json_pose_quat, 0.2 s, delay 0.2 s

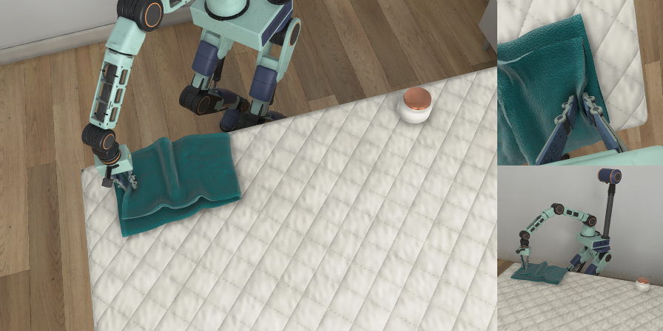R 664 2 651, 1 0 -100, 71 -71 0, 18. Camera 1014 790 2039, -37 -31 -88, -52 85 -8
{"arm": {"position": [0.664, 0.002, 0.651], "rotation": [0.001, 0.924, 0.382, 0.003], "gripper": 0.018}}

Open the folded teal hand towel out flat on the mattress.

{"arm": {"position": [0.662, 0.005, 0.657], "rotation": [-0.002, 0.924, 0.382, 0.001], "gripper": 0.004}}
